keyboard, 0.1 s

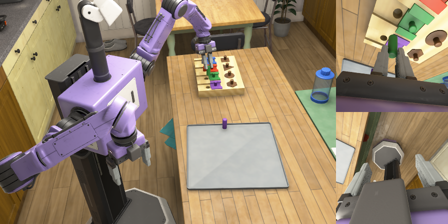R -163 742 678, 0 100 0, -77 0 -63, 94. L 137 949 1561, 11 94 -33, 95 0 32, 19. Base. Camera 1082, -5 62 78, 100 8 0

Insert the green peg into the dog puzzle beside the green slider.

L> a2 f7 w6 x19
